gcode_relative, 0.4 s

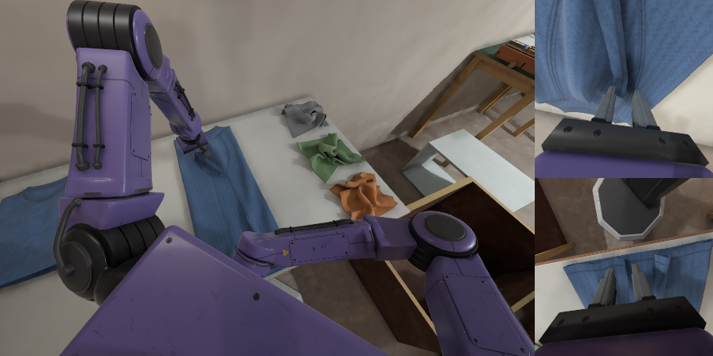R 179 98 838, 0 0 -100, -78 63 0, 30. L 435 539 842, 12 26 -96, -89 46 1, 30. Base. Head 29 57. Camera 112 34 1470, 47 26 -84, 48 -88 0

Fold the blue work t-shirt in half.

T1 G91 G1 X0.9 Y-0.5 Z16.6
T2 G91 G1 X-6.0 Y-7.8 Z44.4
